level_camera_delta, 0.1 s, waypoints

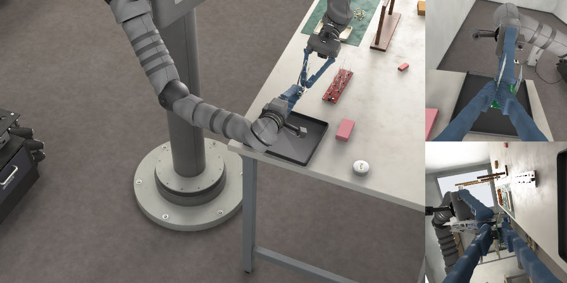R 213 1265 1389, 49 13 86, -7 99 -10, 11. L 247 1251 1417, -46 43 -78, -87 -2 50, 0. Camera 2217, -3 73 68, 100 4 0

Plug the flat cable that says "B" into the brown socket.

R501496502502500498489 L497509497501500500501
